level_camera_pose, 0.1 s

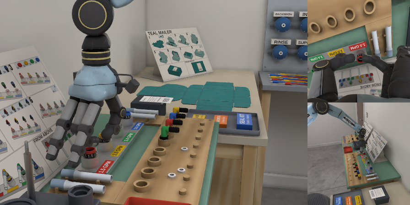R -120 305 752, 0 100 0, -54 0 -84, 17, tips 0 -22 158, 30 113 167, 0 18 160, -30 114 166. Camera 375, 0 28 96, 100 0 0
R470576438500600500446500416017t500500500i500500500m500500500r500500500

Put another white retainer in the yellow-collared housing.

R480576436500600500469500405016i500511491m500501500r500510492
